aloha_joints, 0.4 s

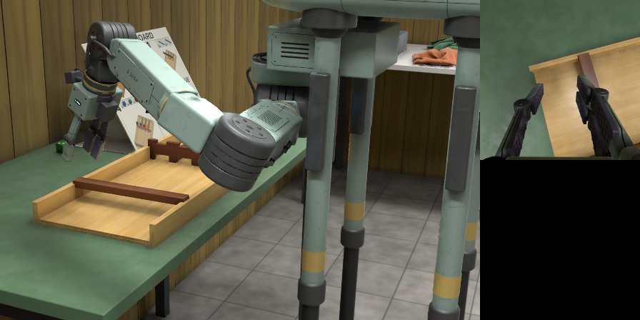R joints -104 90 64 130 79 86 -14, 576 203 149, 41 -9 -91, -24 -97 -1, 50. Torso joints 609. Base. Camera -249 1275 543, 39 -87 -30, -91 -41 1
[-1.823, 1.564, 1.114, 2.276, 1.387, 1.506, -0.242, 0.41, 0.609, 0.000, 0.000, 0.000]

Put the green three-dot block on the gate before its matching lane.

[-1.577, 1.579, 1.171, 2.172, 1.395, 1.469, -0.067, 0.41, 0.609, 0.000, 0.000, 0.000]
